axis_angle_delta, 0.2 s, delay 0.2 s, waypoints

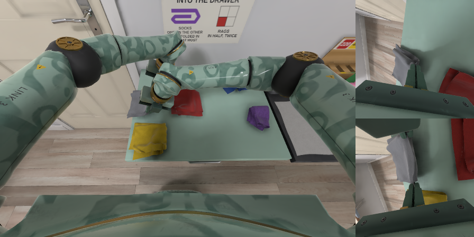R 468 115 816, 10 45 -89, 4 -89 -45, 2. L 588 108 815, -6 44 -90, 0 -90 -44, 2. Base. Head 0 60. Camera 168 0 1271, 50 0 -87, 0 -100 0

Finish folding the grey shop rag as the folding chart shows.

right position: 0.0 -4.3 -2.5; rotation: -1.00 0.08 -0.01 6.3; gripper: 0.0
left position: 0.1 -4.2 -2.5; rotation: -1.00 -0.04 0.02 6.2; gripper: 0.0
base: 0.0 0.0 0.0
head: 0.0 0.1
